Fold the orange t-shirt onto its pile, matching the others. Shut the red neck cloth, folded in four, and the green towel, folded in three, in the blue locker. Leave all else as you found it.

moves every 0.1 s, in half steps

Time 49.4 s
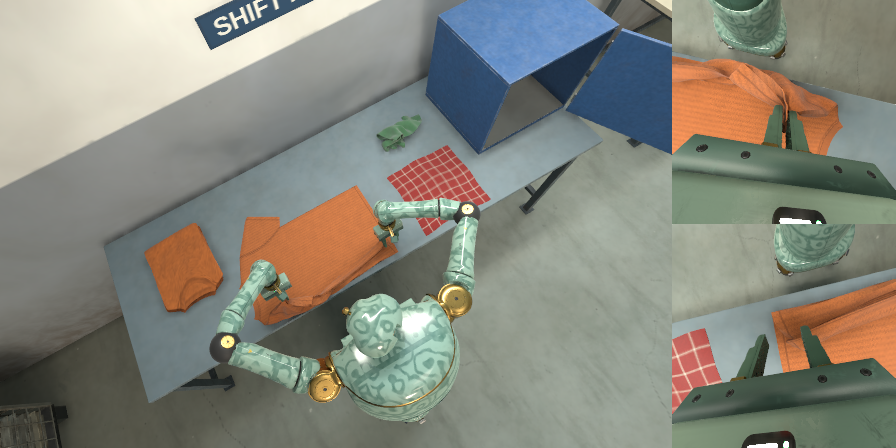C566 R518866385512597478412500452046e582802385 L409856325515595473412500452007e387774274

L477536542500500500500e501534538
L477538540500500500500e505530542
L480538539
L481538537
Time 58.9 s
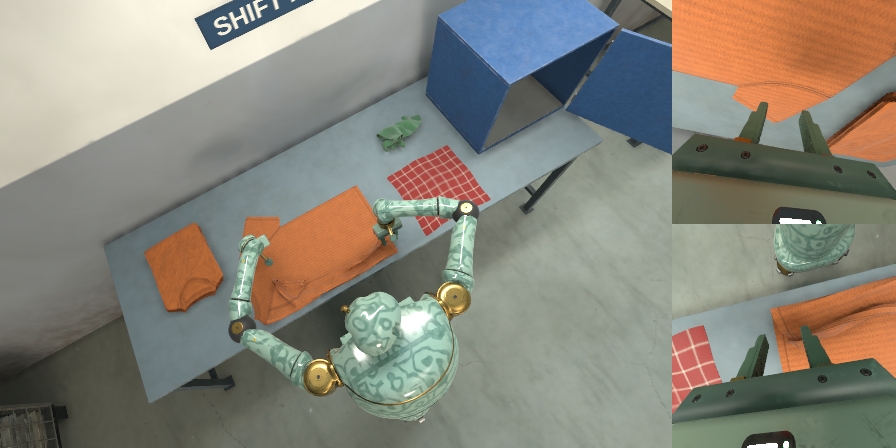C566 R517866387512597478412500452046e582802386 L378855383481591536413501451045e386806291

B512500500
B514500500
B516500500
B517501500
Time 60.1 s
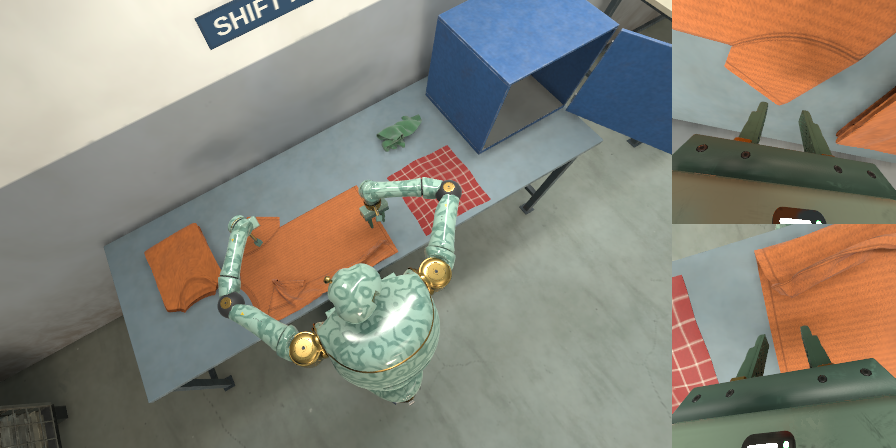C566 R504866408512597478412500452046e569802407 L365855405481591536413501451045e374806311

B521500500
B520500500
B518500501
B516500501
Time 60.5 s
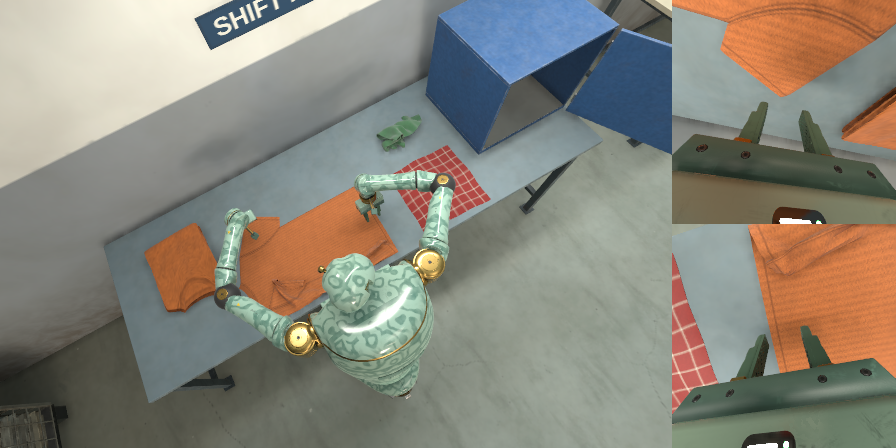C566 R500866415512597478413500452046e565802415 L361856412481591536413501451045e370806318

B515501500
B513501500
B510500500
B507500500
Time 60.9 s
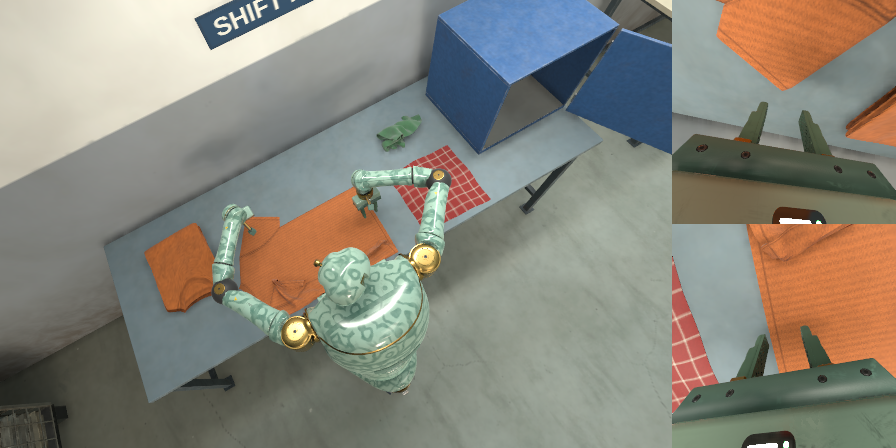C566 R498866420512597478412500452046e562802419 L359856416481591536413501451045e367806323

B505500500
hold
hold
hold
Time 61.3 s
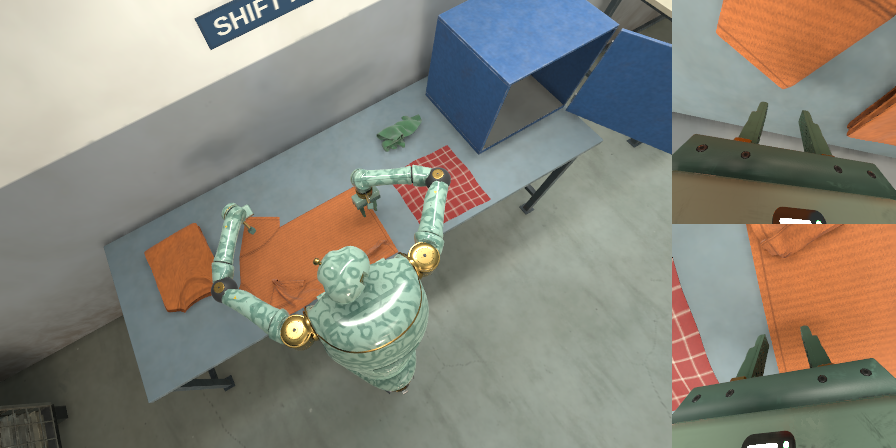C566 R497866421512597478412500452046e562802421 L358856417481591536413501451045e367806324

R494498513502500501500 L500500500
R483500532504500502500 L499506506
R471502555507500503500 L497514512498500499500
R462504570510500507497 L497518516
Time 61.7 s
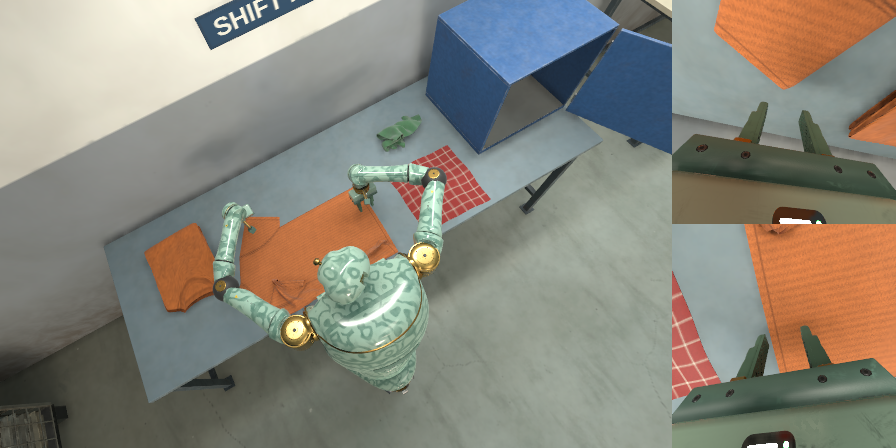C566 R494866427511597480412500452046e558802421 L358857418481592535413500451045e368807326

R458506578512500508500 L496524518498500499500
R457508580515500507500 L494532517
R459512576516500507500 L495538515498500499500
R462514569516500509500 L493540515498500499497
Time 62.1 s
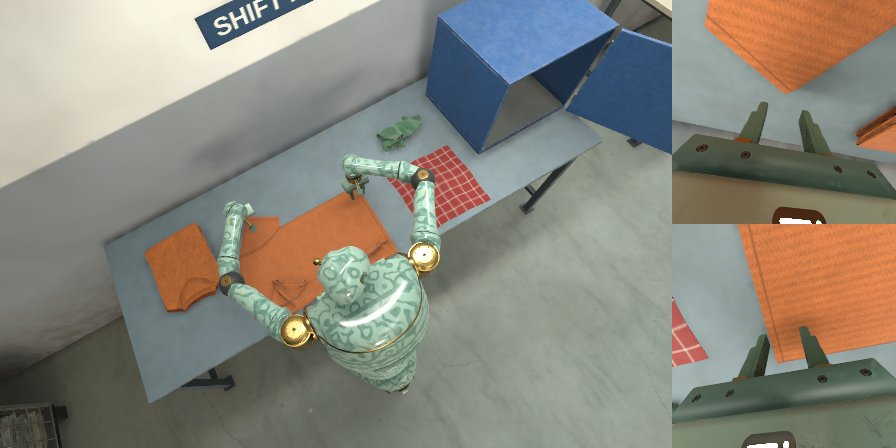C566 R484868445506599489412500452043e549805423 L357865422482592533413500451044e371810331

R467516562516500509500 L493542515
R471520555515500507500 L493544515
R476534544513500506500 L494548513498500499500
R480546535509500504500 L493546510
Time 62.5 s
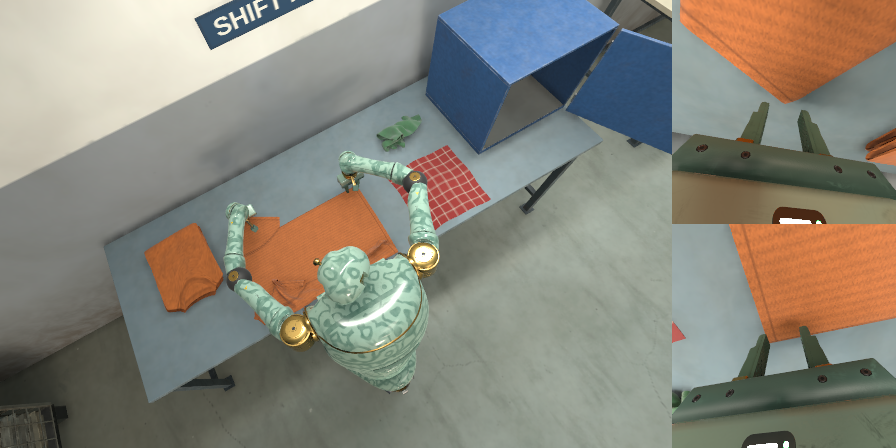C566 R479873455502600497412500452043e542809423 L355874425482593532413500451042e376815336

R487544523505500502500 L497538507
R492534514505500502500 L498526504501500503500
R498518505 L499512502
R500506500 L500502500
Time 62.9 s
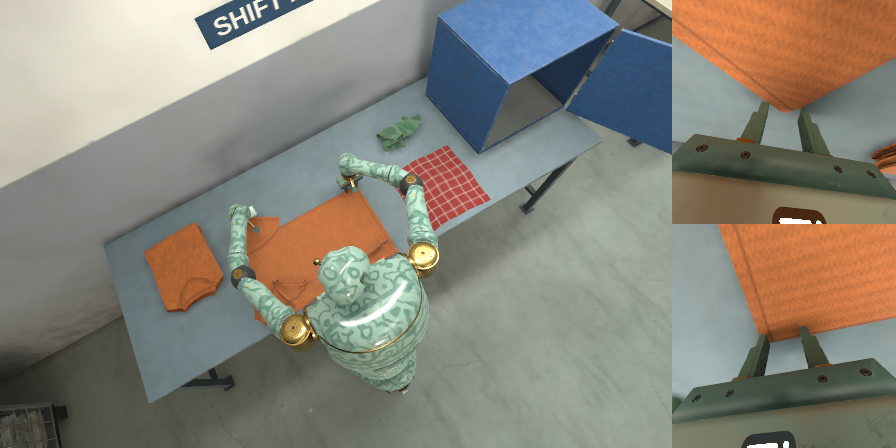C566 R477881459500600500412500452043e539814423 L355880426482593532413500451042e378818338

hold
hold
R501502498 L500500500
R501508498 L499506502
R502512496 L498510504
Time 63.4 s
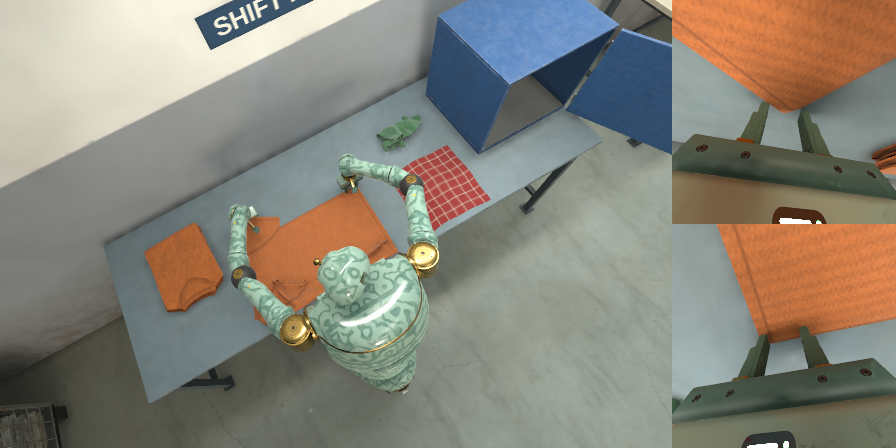C566 R477882459500600500412500452043e539814422 L354881427482593532413500451042e379819338

R502512496 L498512504
R501510498 L499510502
R501508498500500500497 L500506500
L500504500
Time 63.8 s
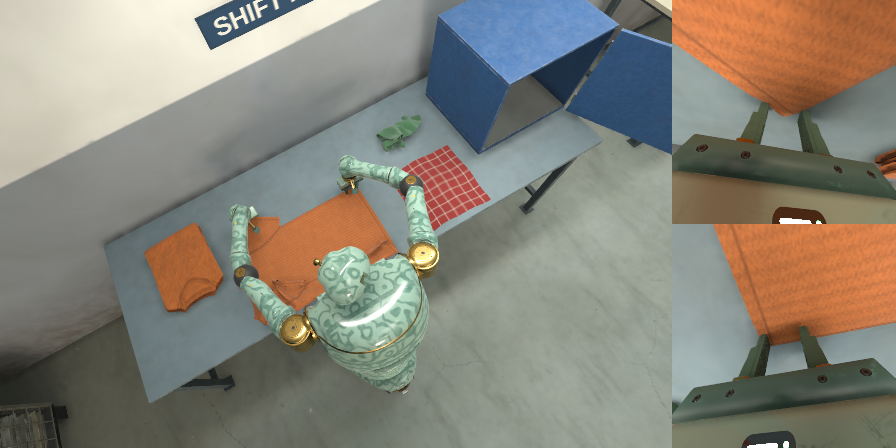C566 R477883458500600501412501452042e539815422 L354882427482593532413500451042e381820340

R501506498 L499506502
hold
hold
hold
hold
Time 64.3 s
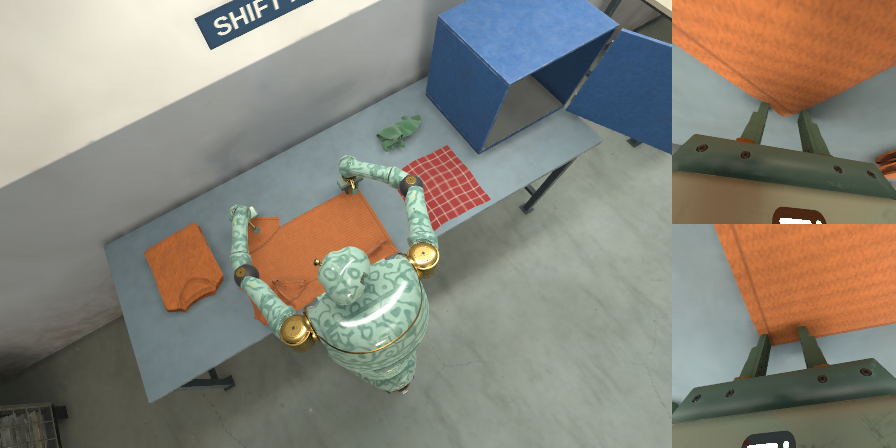C566 R477883458500600501413501452040e538815422 L354883427482593533413500451042e381820340

R499506497497500501495 L500504500500500500494
R497506497
R495506496499500502495 L500506500500500500494
R495506496
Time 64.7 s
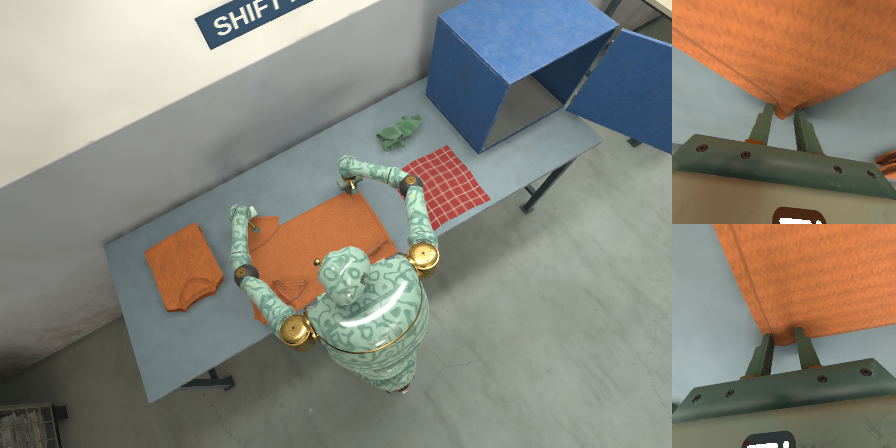C566 R476883458500600500413500451031e538815422 L354883428482593533413500451030e381820340

R495506496500500500493 L500506500500500500494
R494506495
R494504495499500502494 L499506497498500499494
R495506498
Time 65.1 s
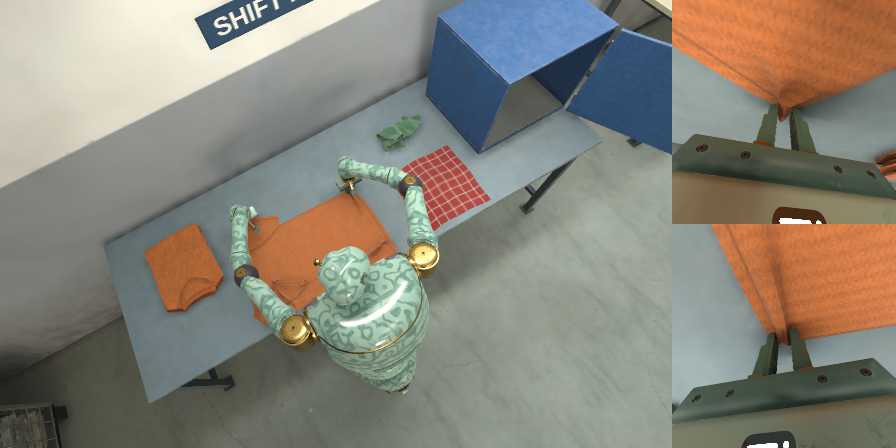C566 R475883457500600501413500451018e538815422 L354883428482593533413501451018e381820340

R496506498497500501494 L498506499499500502493
R495506496
R495506496500500500495 L498506499500500500496
R495506496
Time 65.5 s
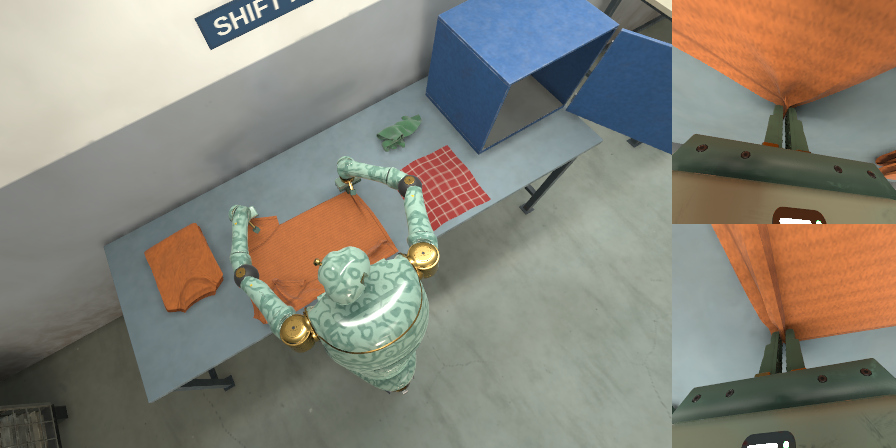C566 R475883457500600500413500451007e537815422 L354883428482593533413501451006e381820340

R495506498 L498506499498500499495
R493506497
hold
R497506497 L498506499499500502500
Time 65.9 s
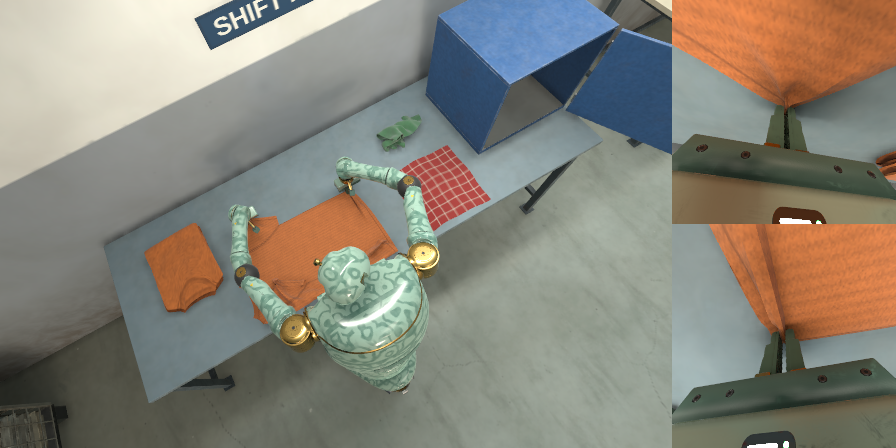C566 R474883456500600500413500451007e536815422 L354883428482593533413501451003e381820340

hold
hold
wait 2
R499502497 L501500494
R502498496 L503490488
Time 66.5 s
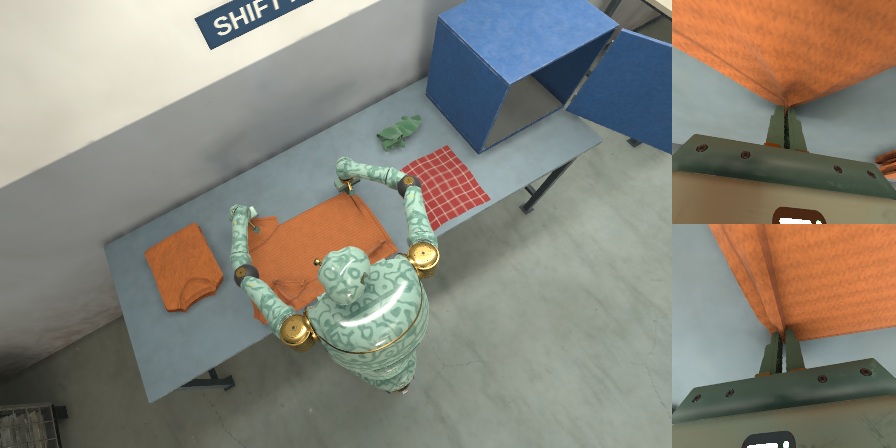C566 R474883456500600500413500451007e536815422 L354882427482593533413500451003e380820339

R503492493503500503500 L507474479502500501500
R507484490505500504500 L511460470504500502500
R508478488505500504500 L516454465504502502500
R508476488505502502495 L516450464504502502500
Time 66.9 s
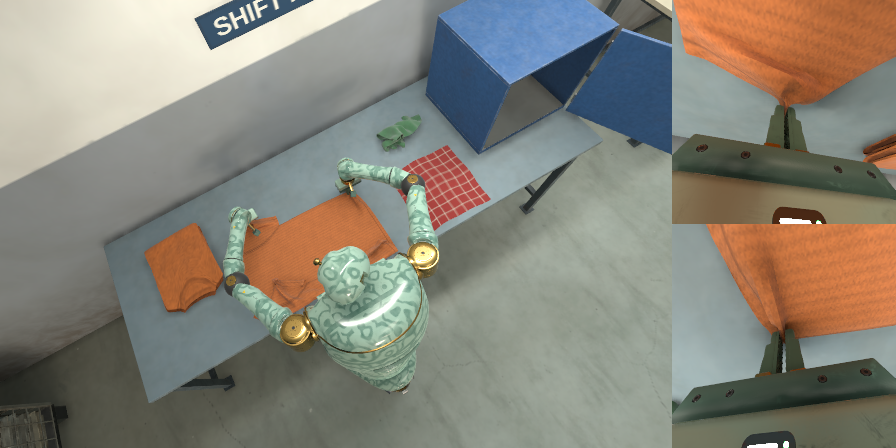C566 R474880454498600503413499451006e541814423 L356876422481592535412500452003e372817330

R508478486507502503500 L517450462504500502500
R509478484509500504500 L518452460504500502500
R510478483510500507500 L518450460504500502500
R510478483510500507500 L518450460504500502500
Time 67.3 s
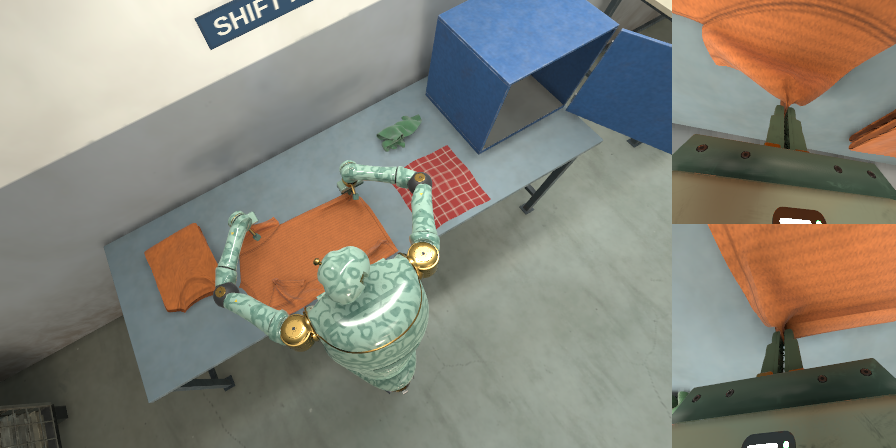C566 R476876452494599510412500452004e547811423 L360865414479590538412500452003e365813320

R512480483511500505500 L521452459
R511480481511500505500 L521454459504500502500
R512482479510500507500 L522458457503500503500
R512482479510500507500 L522460455503500503500
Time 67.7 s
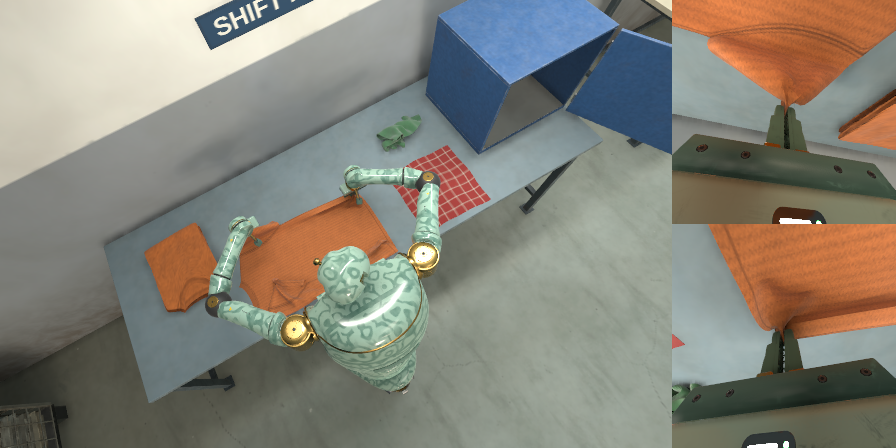C566 R478872448490598518412499452004e555810422 L364856405477588541412500452003e361808312

R514484480511500505500 L523464453504500502500
R514486480511500505500 L524468452e488478459
R513488477511500505500 L525472450502500501500
R513488477511500505500 L528474449502500501500
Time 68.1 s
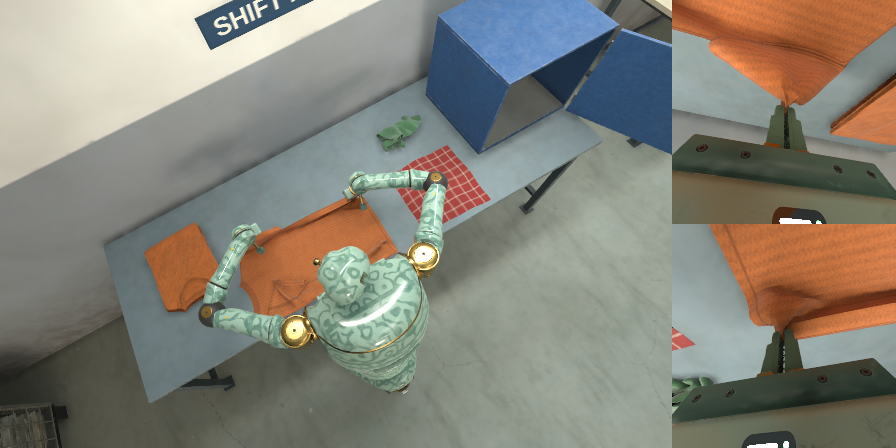C566 R481869444486596525412500452004e561809421 L369850396476587543412500452003e359805303

R513488477510500507500 L528476449502500501500
R514488478510500507500 L526478448501500503500
R515490476511500505500 L528480449501500503500
R513492477511500505500 L526484452502500501500
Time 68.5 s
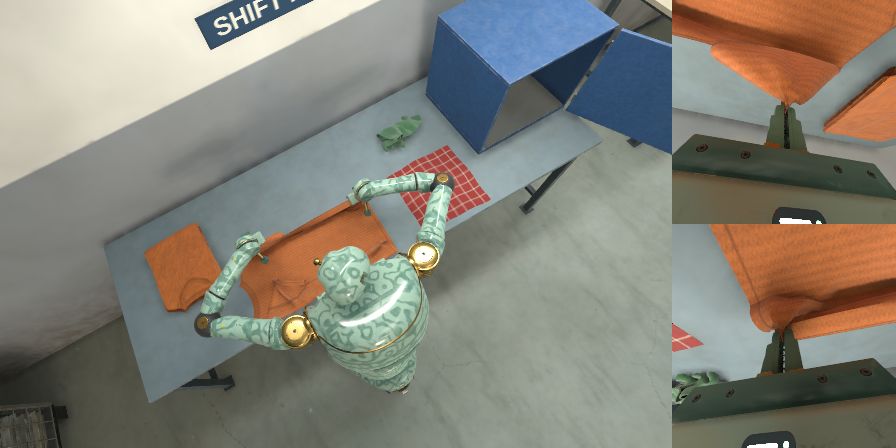C566 R484866439481592534412500452004e567808419 L375845384475586545412500452003e357802294

R510496483507500503500 L519490463
R506498487505500502500 L513494475
R502498495 L506496487500500500500
L502498495
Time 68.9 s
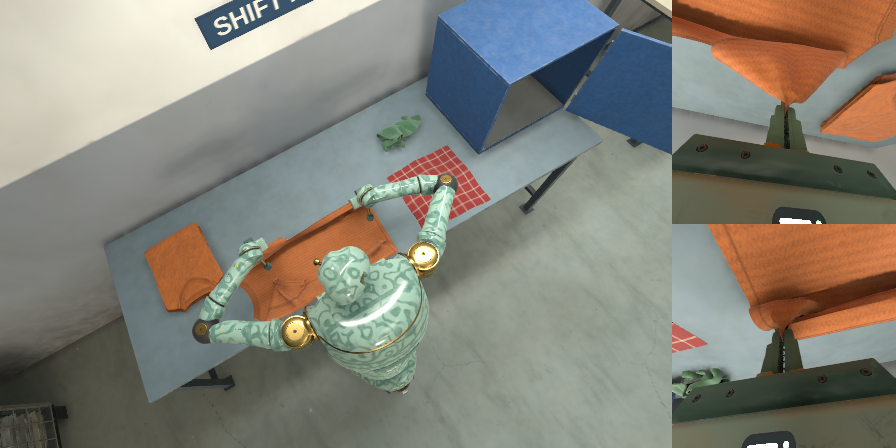C566 R485866436479590538412500452004e569809418 L378843379475586545412500452003e357802290

hold
hold
hold
hold
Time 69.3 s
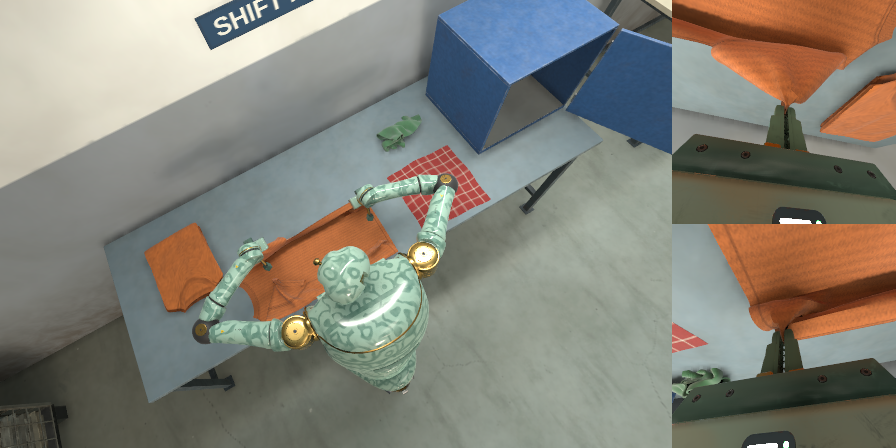C566 R485866436479590538412500452004e569809418 L378843378475586545412500452003e357802290

R502500501
hold
hold
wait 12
R499498502 L499498502 B499500500
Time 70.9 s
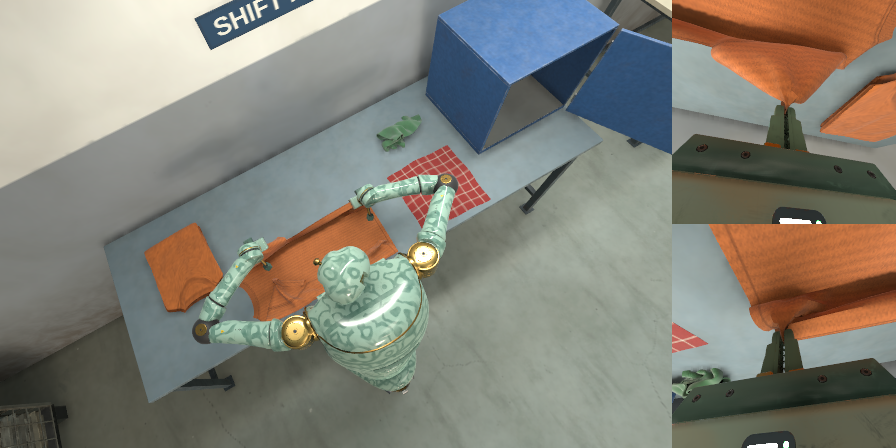C566 R485866436479590538412500452004e569809418 L378843378475586545412500452003e357802290

R498498504 L498498505 B498500500
R497498507 L497498507 B496500500
R496500509 L496500509 B494500500
R495500511 L495500511 B493500500
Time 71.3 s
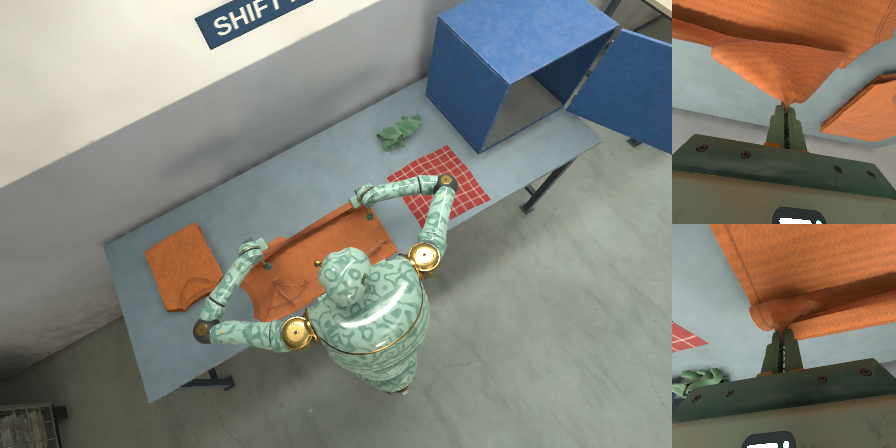C566 R485866437479590538412500452004e569809417 L378844379475586545412500452003e358802290

R493498515 L492498514 B492500500
R490498517 L490498517 B490500500
R489498519 L489498519 B489500500
R488498521 L489498519 B488500500
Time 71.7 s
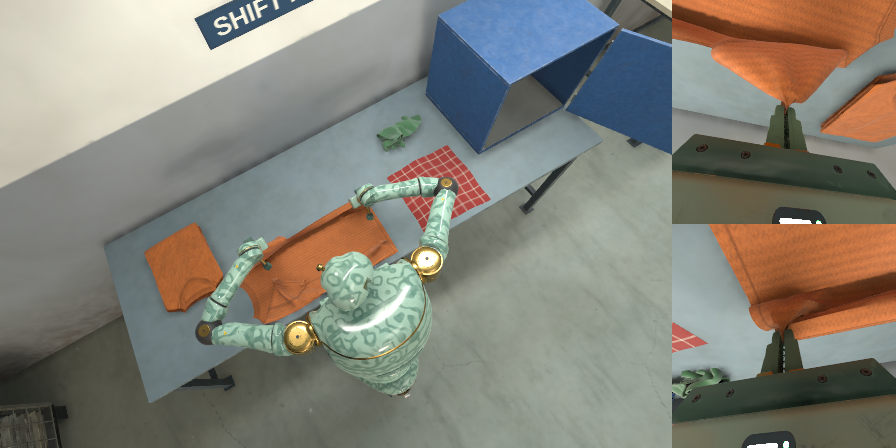C566 R485866437479590538412500452004e569809414 L378843379475586545412500452003e360802289

R487500523 L487498523 B487500500
R487500525 L487498525 B486500500
R487498525 L486498527 B485500500
R486498527 L486498527 B484500500
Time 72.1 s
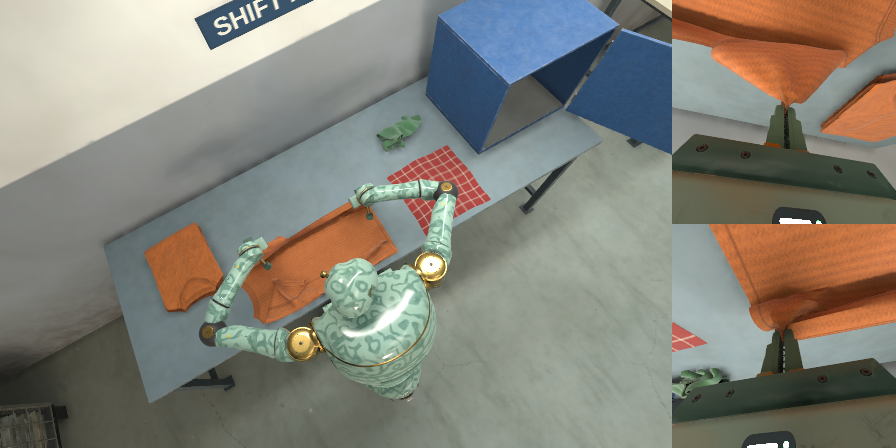C566 R485866437479590537412500452004e569809410 L378844379475586545412500452003e363803288

R485498528 L485498528 B484500500
R484498530 L485498528 B484500500
R484498530 L484498530 B483500500
R484498530 L485498528 B483500500
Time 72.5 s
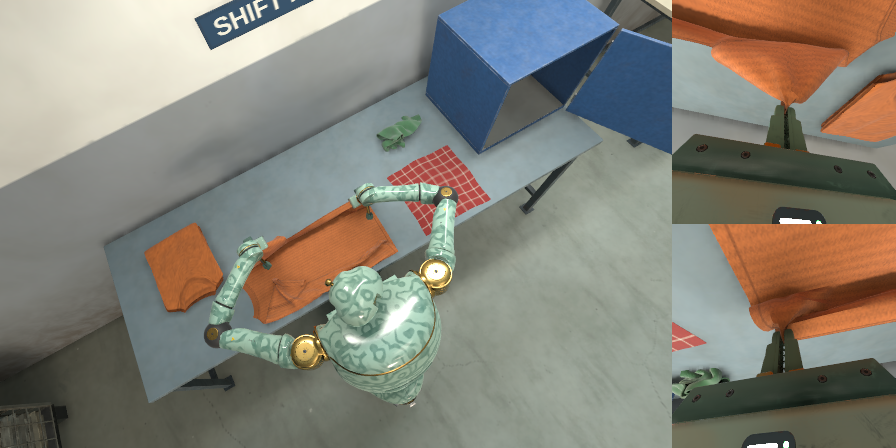C566 R485866437479591537412500452004e568810405 L378843380475586545412500452003e368803286

R487498529502500501500 L485498528 B483500500
R484498530 L484500530 B483500500
R484498530 L485498528 B483500500
R483498528e480494504 L484498526 B484500500
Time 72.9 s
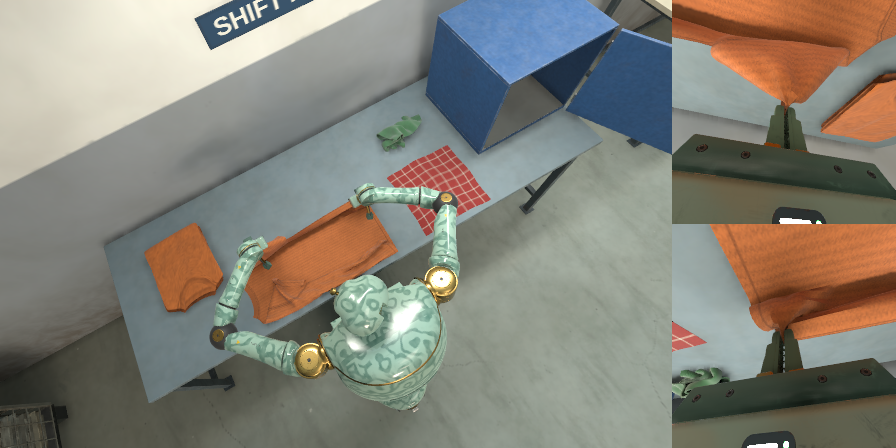C566 R485866438479590537412500452004e567811399 L378844380475586545412500452003e373804285

R487498525 L487498525e506494520 B485500500
R487498525 L486498527 B486500500
R487498523 L487498525 B486500500
R488498521 L488498521502500501500 B487500500
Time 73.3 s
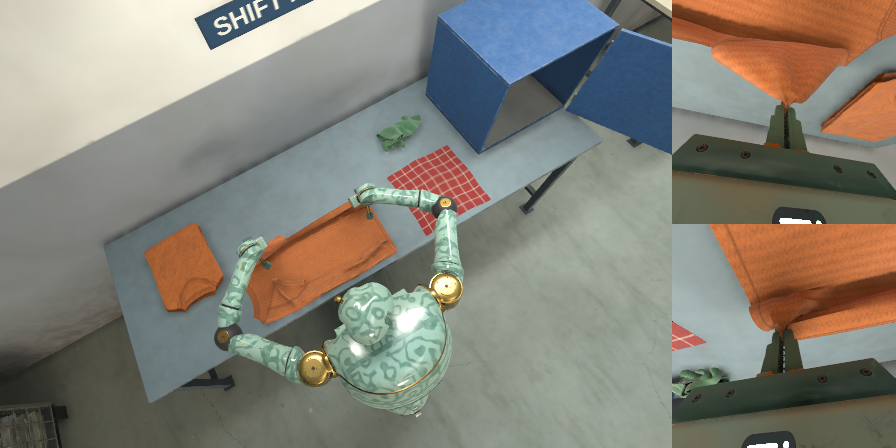C566 R485866437479590537412500452004e565810394 L378843380475586545412500452003e377803284

R491498520 L489498519 B488500500
R491498520 L490498517 B490500500
R491500516 L492500514 B491500500
R492500514 L493500515 B492500500
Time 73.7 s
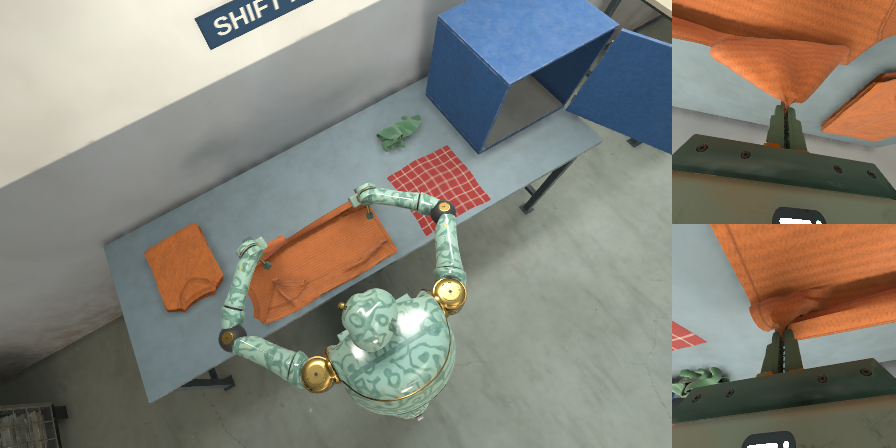C566 R485866438479590537412500452004e564810391 L378844380475585545412500452003e380803283

R495498511 L495498511 B494500500
R497498507 L497496507 B495500500
R498500505 L498498505 B496500500
L499498502
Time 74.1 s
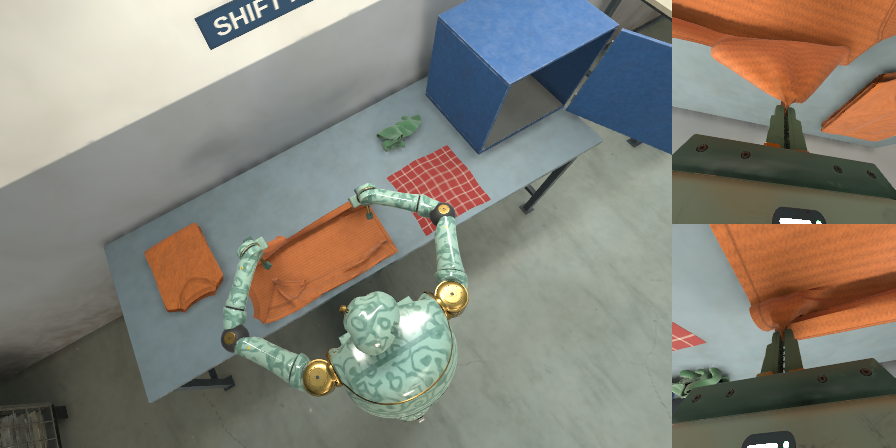C566 R485866438479590538412500452004e563811389 L378843380475585546412500452003e382804283

hold
hold
hold
hold
hold
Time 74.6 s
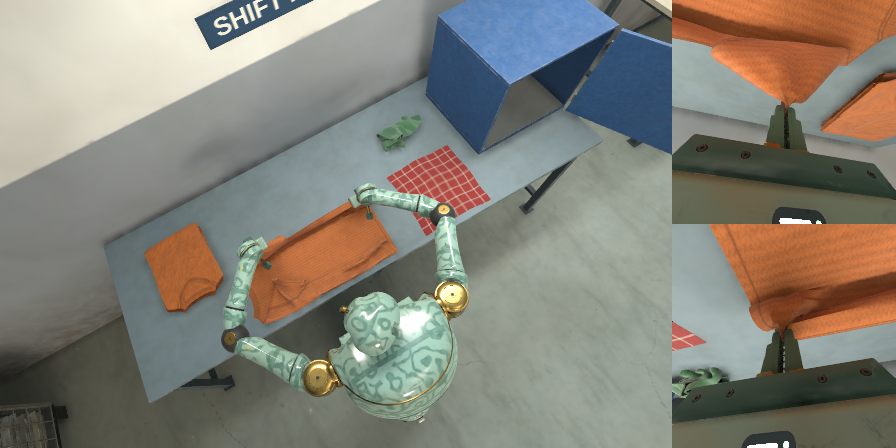C566 R485866438479590538412500452004e563811389 L378843380475585546412500452003e382804283

hold
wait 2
R502500495502500501500 L503502493502500501500
R504500491505500502500 L509506484504500502500
R509502484509500504500 L514510473506500505500
